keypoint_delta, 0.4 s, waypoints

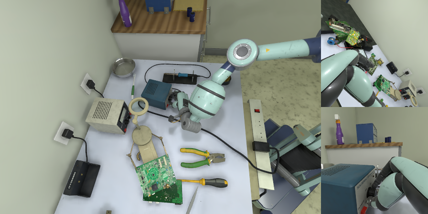R -15 685 425, -53 69 50, 33 -38 86, 11, tips 14 28 124, 15 64 126, 7 44 65, -10 42 58. L 335 372 -174, -56 29 78, 73 -28 63, 96, tips 15 12 123, 21 -106 124, 4 -106 125, -13 -107 122. Camera 734, -9 87 48, 99 10 0

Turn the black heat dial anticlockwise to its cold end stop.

R505497514488506466495511485t501494500i500507500m500500502r500499504 L500500500500500501500499501
